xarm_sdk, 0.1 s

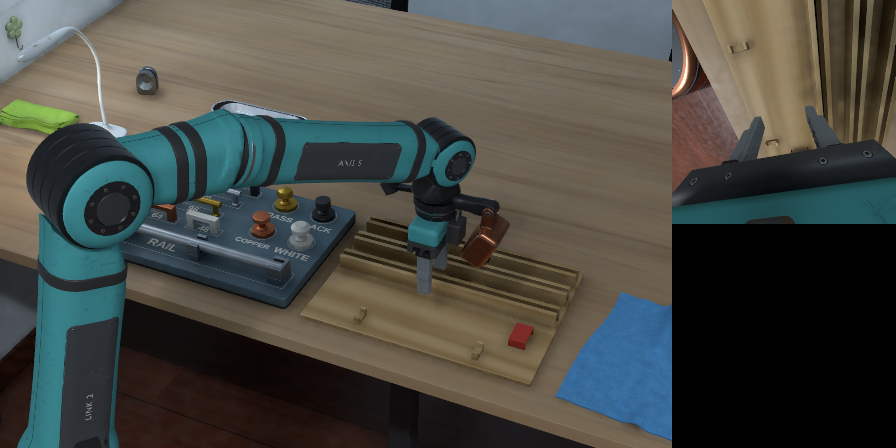R 567 -400 848, 0 1 -100, 99 -16 0, 58. Camera -801 -661 1935, 78 24 -58, 28 -96 -2
arm.set_servo_cartesian([567.0, -399.8, 848.3, 180.0, -0.6, 80.9])
arm.set_gripper_position(450)

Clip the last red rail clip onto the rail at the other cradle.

arm.set_servo_cartesian([558.5, -471.9, 847.3, 180.0, -0.1, 80.9])
